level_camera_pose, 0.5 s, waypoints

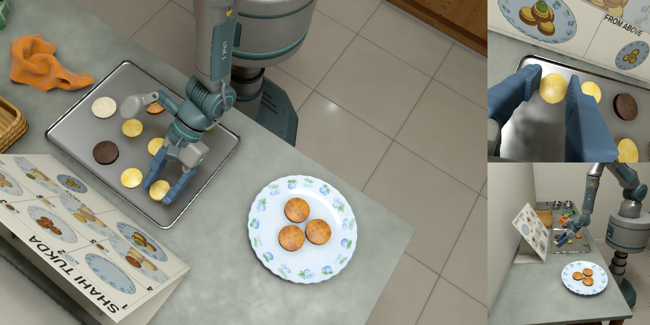R -129 878 326, -50 70 -51, -77 -9 63, 41. Camera 1745, 8 91 40, 100 -8 0
R468719331450570449423491563041

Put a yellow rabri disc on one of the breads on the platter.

R509711316466571438408491539041
